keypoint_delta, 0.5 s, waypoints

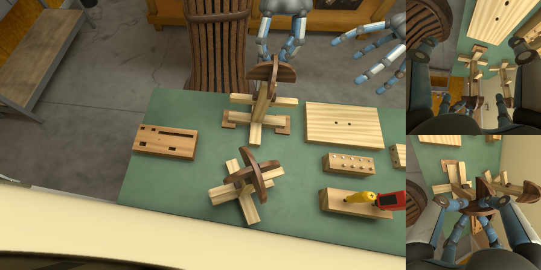R 178 460 458, -6 86 -51, -83 -33 -46, 40, tips 0 -30 179, 30 0 179, 0 30 178, -30 0 178. L 463 534 464, -57 82 -10, 70 41 -59, 195, tips 0 110 179, 110 0 178, 0 -110 178, -109 0 179. Base. Camera 802, -8 91 41, 100 8 0

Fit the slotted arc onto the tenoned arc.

R492468519509502505505499495t500500500i500500500m500501500r500500500 L500500500t500500500i500500500m500500500r500500500 B500500500
